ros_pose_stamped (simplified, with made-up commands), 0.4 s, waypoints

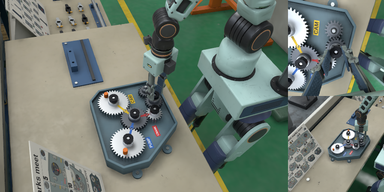R 298 -32 101, 0 -1 -100, -91 -42 0, 31. Base. Camera 605 551 828, -27 -60 -75, -94 34 7
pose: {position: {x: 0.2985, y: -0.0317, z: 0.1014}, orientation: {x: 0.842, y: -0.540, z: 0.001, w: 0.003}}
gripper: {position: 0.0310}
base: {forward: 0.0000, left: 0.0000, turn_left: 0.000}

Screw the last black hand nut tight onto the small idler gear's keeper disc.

pose: {position: {x: 0.2991, y: -0.0315, z: 0.1012}, orientation: {x: 0.841, y: -0.540, z: 0.001, w: 0.000}}
gripper: {position: 0.0463}
base: {forward: 0.0002, left: -0.0002, turn_left: 0.000}
